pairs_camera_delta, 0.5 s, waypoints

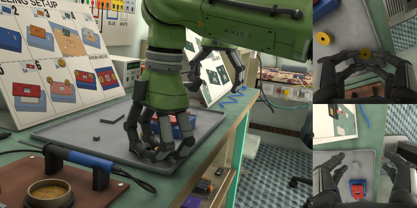R 155 -53 838, -8 97 24, 91 17 -38, 94, tips 18 -55 146, 18 55 147, -18 55 147, -18 -55 147. L -5 89 532, -10 96 26, 63 26 -73, 25, tips 18 21 131, 18 -20 131, -18 -7 131, -18 7 131. Base. Camera 222, 8 -97 -24

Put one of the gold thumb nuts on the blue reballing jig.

R: position x=+0 y=+0 z=+0 grip=+1 thumb thumb_x=+0 thumb_y=+0 thumb_z=+0 index index_x=+0 index_y=+0 index_z=+0 middle middle_x=+0 middle_y=+0 middle_z=+0 ring ring_x=+0 ring_y=+0 ring_z=+0 | L: grip=-22 thumb thumb_x=+0 thumb_y=-15 thumb_z=-6 index index_x=+0 index_y=+17 index_z=-9 middle middle_x=+0 middle_y=+16 middle_z=-10 ring ring_x=+0 ring_y=-16 ring_z=-10 | base forward=+0 left=+0 turn_left=+0.0
